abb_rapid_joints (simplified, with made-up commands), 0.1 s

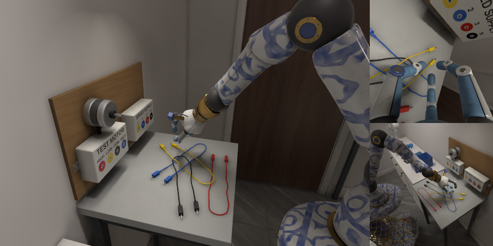R joints -19 32 -33 112 107 13 -38, 650 -78 101, 67 -11 -74, 24 -90 35, 25, tips 0 -21 146, 18 10 147, -18 10 147. Torso joints 523. Camera 205 516 505, 52 -74 -43, -81 -58 2
MoveAbsJ [-19.4,32.2,-32.6,112.2,107.3,12.7,-37.5], v10, fine, tool0;
g_MoveTo 25.3;
Set_thumb [0.0,-20.8,146.3];
Set_index [17.8,10.5,146.7];
Set_middle [-17.8,10.4,146.7];
Set_torso [523.2];

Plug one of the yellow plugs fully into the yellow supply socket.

MoveAbsJ [-31.0,41.8,-42.3,109.1,128.8,9.9,-41.1], v500, fine, tool0;
g_MoveTo 25.5;
Set_thumb [0.0,-20.7,147.1];
Set_index [18.0,10.6,146.8];
Set_middle [-18.0,10.6,146.8];
